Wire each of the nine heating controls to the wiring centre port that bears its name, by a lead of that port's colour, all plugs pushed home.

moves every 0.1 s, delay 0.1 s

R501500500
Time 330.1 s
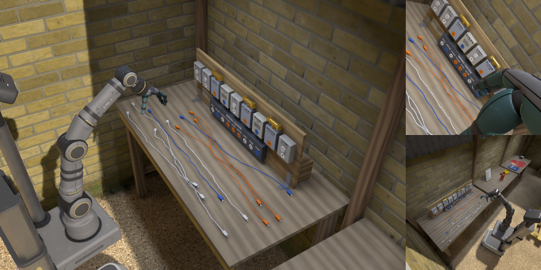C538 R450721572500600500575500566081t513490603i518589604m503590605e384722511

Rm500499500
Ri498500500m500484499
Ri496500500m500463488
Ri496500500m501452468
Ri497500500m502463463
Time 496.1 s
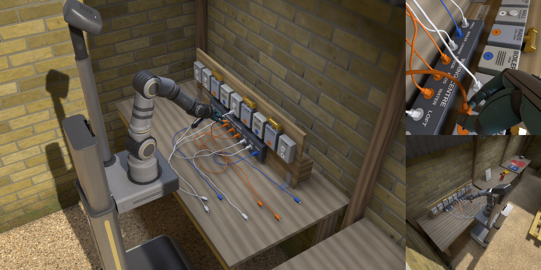C538 R520778629573569501497502600003t513528604i513550605m505538553e449689563

R472500556501485501500
R472500556501485501500
R472500556501485501500
R472499556501486501500
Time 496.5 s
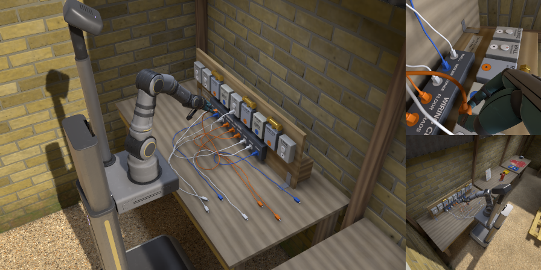C538 R509778650570569515478501598003t513528604i513550605m505538553e451692570

R474500555500486501500
R481502554500485501500
R491506552500485501500
R505509546501487501500
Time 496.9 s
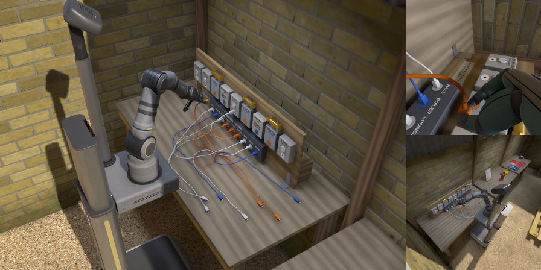C538 R499779672566570527460502592003t513528604i513550605m505538553e458698579

R515511540501488501500
R521510531501490501500
R522508523501492501500
R516504513
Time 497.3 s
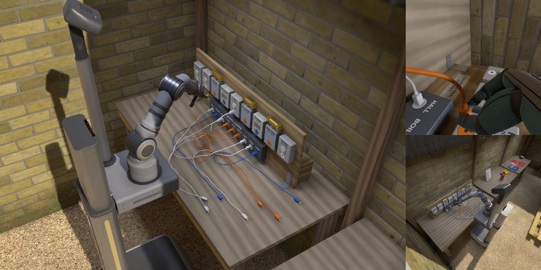C538 R503783687560571536447501585003t513528604i513550605m505538553e475711582

hold
hold
hold
R500500499501500500500
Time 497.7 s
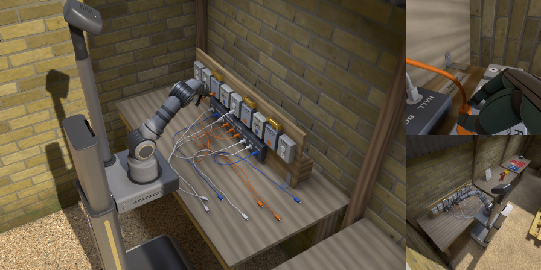C538 R506784689559571538445500584003t513528604i513550605m505538553e479714582

hold
hold
R502498500500501500500
R503498501499502501500
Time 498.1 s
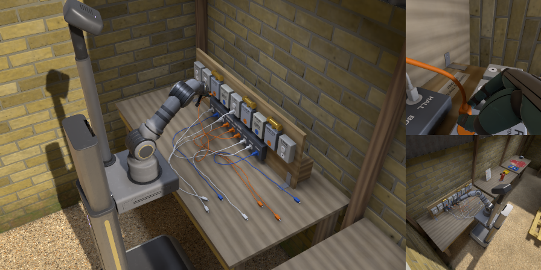C538 R506784689559571539445500584003t513528604i513550605m505538553e478713582

R504498501
R504499501500502501500
R505499501500501500500
R504499501
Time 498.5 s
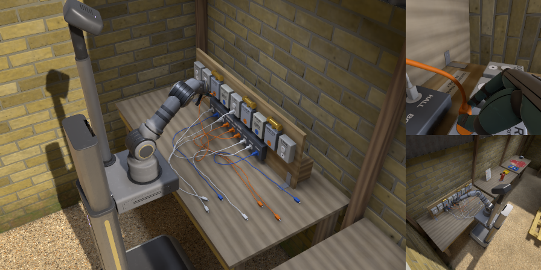C538 R507784690559572537447500585003t513528604i513550605m505538553e478714583

R504499501
R505499501
hold
R504500501
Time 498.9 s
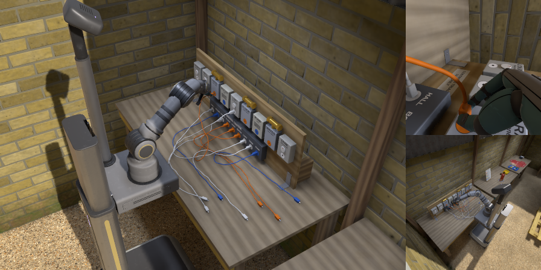C538 R508783690559572537447500585003t514528604i514550605m505538553e479715583

hold
hold
hold
R505500500t501517494i503483493
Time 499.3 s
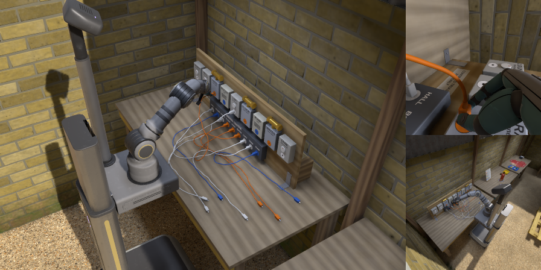C538 R508783691559572537447500585003t514528604i514550605m505538553e479715583

R507500501t502526489i505474487
R509501502t502527488i505473486
R512501503
R514501504
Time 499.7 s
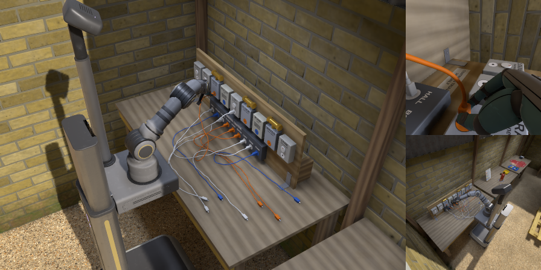C538 R509783691559572537447500585002t515529604i513549605m505538553e480717583

R515501504
R515501503t499527487
hold
hold
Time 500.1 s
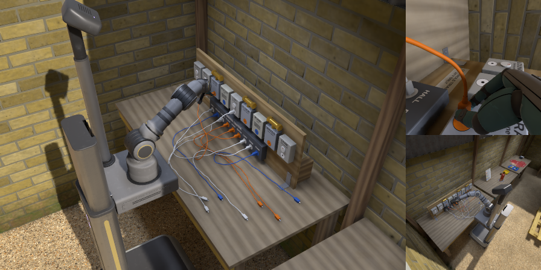C538 R510783692559572537446500584000t520531604i513550605m505538553e481718583

hold
R509503499501502498500t498520492i504479491
R505504497502502497500t499507498i501493498
R499505495502502496500t500499500i500501500
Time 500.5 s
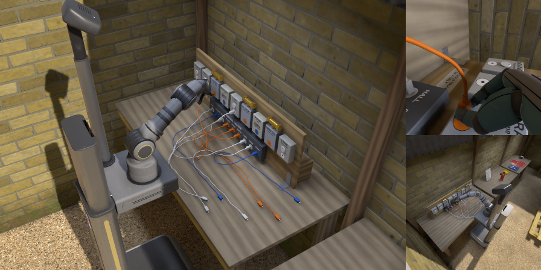C538 R509783692560570538447500585001t520531604i513551605m505538553e480717584

R493505493502502496500t500498500
R488503492503503495500t500498500i500500499
R485501491503503495500t501498500i500500499
R489499493t501496500i500502500
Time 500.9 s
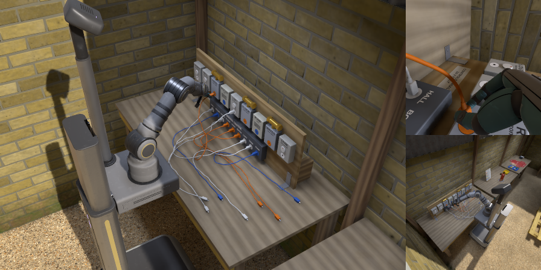C538 R506785689565566538450500586004t520528604i513553605m505538553e469709587

hold
Rt497496500m500498503
Rt495497500i500502500m500498504
Rt494498500m500499506
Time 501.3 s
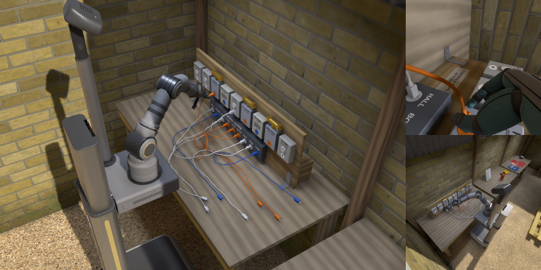C538 R505785689566565538450500587009t518524604i513555605m505536555e466708588

R500500500t495502501i500497500m500500507
R499502500t497503500m500501506
R499504501t498504500i500496500
Rt499504500i500495500
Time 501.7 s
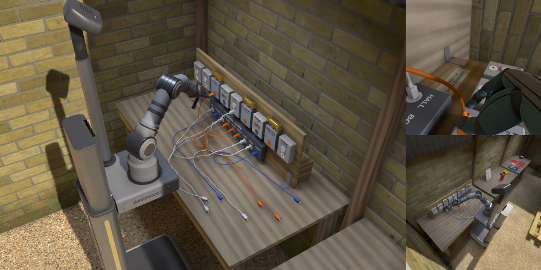C538 R504785689566565538450500587006t513526604i513553605m506536562e466708589

Ri500495500
R501499500t500503500i501495500
R502499500t500504500
R504497500t500503499i500497499m500500499
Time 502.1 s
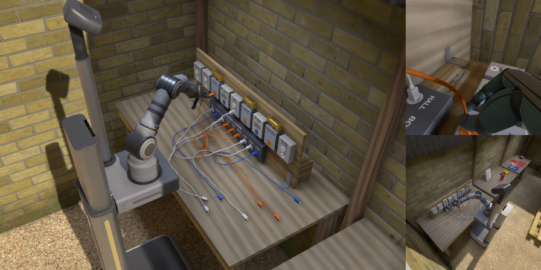C538 R504786689566565538450500587001t513529604i513548605m505537563e466709589

R506495500t501506498i501494498m500500498
R507495500t500508497i501492497m500500497
R507495501t500509497i502490497
R509497502t500509497m500500497
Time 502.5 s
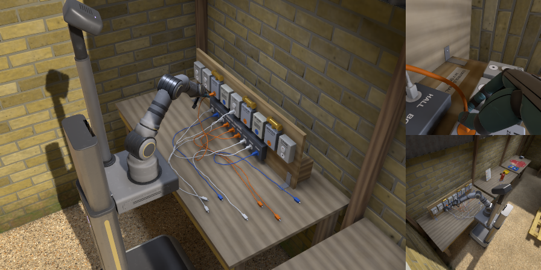C538 R505785689566565538450500587000t514531604i514546605m506537560e467709588

R511498503
R513499503i501491496m500500497
R514500503t498509497
hold
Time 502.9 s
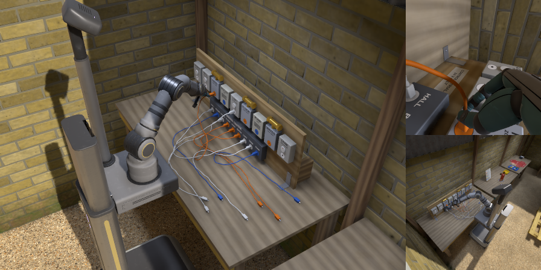C538 R505784690566565538450500586000t516532603i515545605m506537557e468710588

Rm500500498
hold
hold
R510500501m500500498
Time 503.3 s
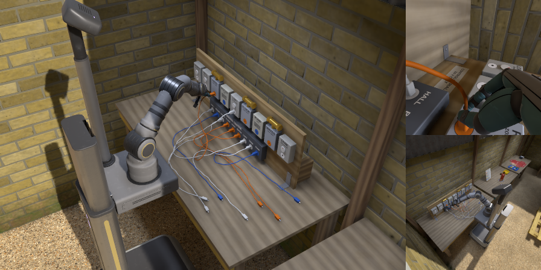C538 R506784690566565538450500586000t516532603i515546605m506537555e469710588

R511500502
R512500502
hold
R512501503m500501499
hold
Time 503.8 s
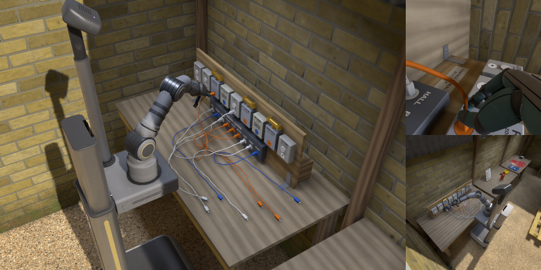C538 R506784690566565538450500586000t516532603i515546605m506537553e470710588

hold
R509501501
R507501499t497504499i500496499m500499502
R504500498t497496500i499504500m500500505
R501500497t497491501i498510501m500499508
